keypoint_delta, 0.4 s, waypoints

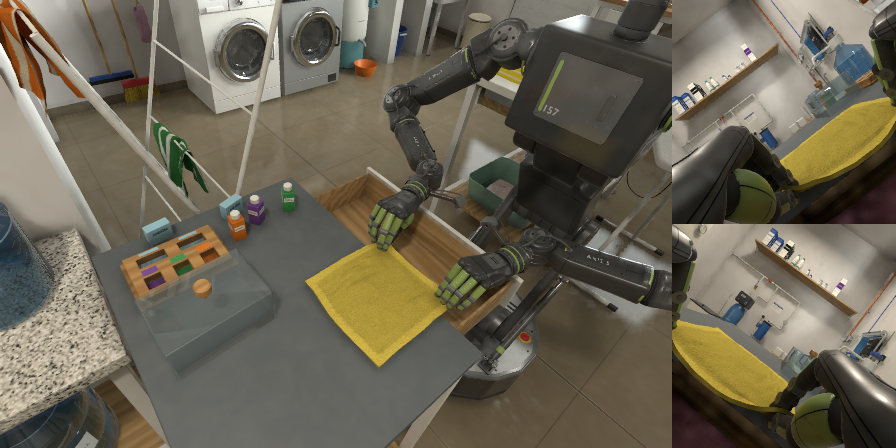R 151 626 582, -41 74 -53, -47 -67 -58, 0, tips 17 37 125, 21 51 126, 9 52 127, -12 47 122, -28 49 109. L 259 625 447, -61 73 -30, 66 68 32, 0, tips 15 -38 125, 21 -49 125, 3 -47 125, -13 -47 122, -28 -49 109. Base. Camera 1495, 4 70 72, 100 -6 0

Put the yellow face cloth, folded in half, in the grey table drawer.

R462369474581545565569558552t504540478i498476488m497487493r500501500l500501500 L459368472584546565569560555t505461479i498523489m503509495r500499500l500500500 B500500500
